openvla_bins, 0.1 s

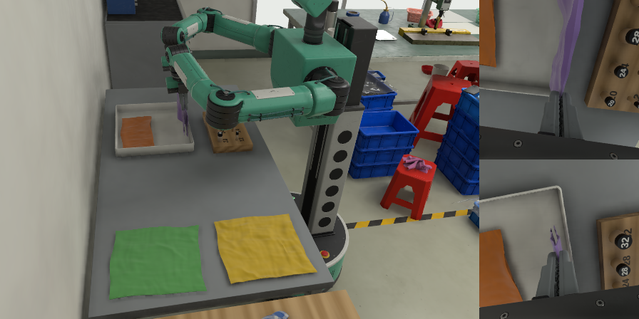R -260 -321 1781, 2 81 59, 97 -15 17, 2. L -212 -204 1617, 3 81 59, 97 -16 17, 2. Base. Camera 938, 6 -82 -57

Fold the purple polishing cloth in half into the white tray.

129 132 132 128 128 128 1 129 132 132 128 128 128 0 128 128 128
